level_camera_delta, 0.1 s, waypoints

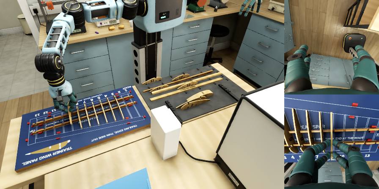R -337 540 547, 0 100 0, -93 1 -36, 0, tips 19 -7 131, 19 7 131, -19 7 131, -19 -7 130. L 668 371 1198, 0 100 0, -83 0 -55, 112, tips 19 66 131, 19 -66 131, -19 -66 131, -19 66 131. Base. Camera 1482, -2 66 75, 100 3 0

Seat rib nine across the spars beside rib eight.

R494515496500498501500t500512494i500479489m500482490r500517491 L501500500 B500500500
